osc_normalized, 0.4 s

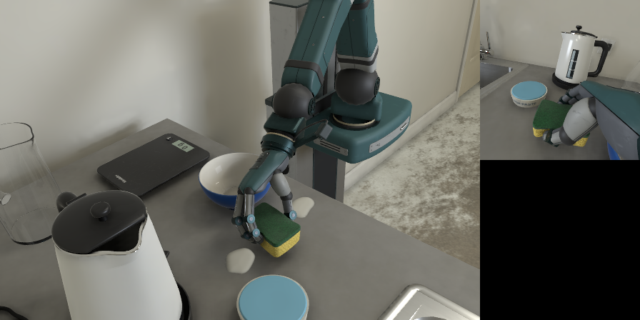R 267 -566 47, 49 -23 -84, -27 -96 10, 51, tips 16 12 125, 21 77 126, 4 79 125. Camera 681 -991 581, -63 56 -55, 70 71 -8

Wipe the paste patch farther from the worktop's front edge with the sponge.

[-0.003, -0.001, -0.004, 0.000, 0.000, 0.000, 0.29, 0.002, 0.010, -0.001, 0.000, -0.008, -0.003, 0.000, -0.014, 0.003]
